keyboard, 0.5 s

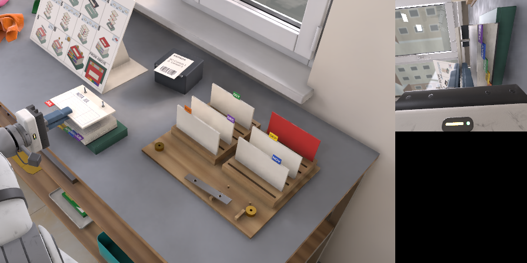R -296 733 792, 69 4 72, -3 100 -3, 4. Camera 826, 4 70 71, 100 -6 0

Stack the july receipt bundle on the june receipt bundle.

> d1 f10 w1 k4 j4 z15
